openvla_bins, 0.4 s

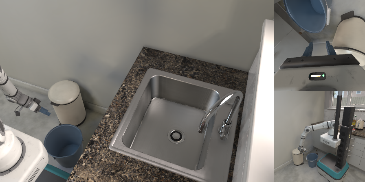R -563 134 1597, 63 49 61, -56 -26 79, 45. Camera 1673, -1 -64 -77

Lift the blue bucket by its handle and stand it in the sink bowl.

128 145 148 128 128 128 104
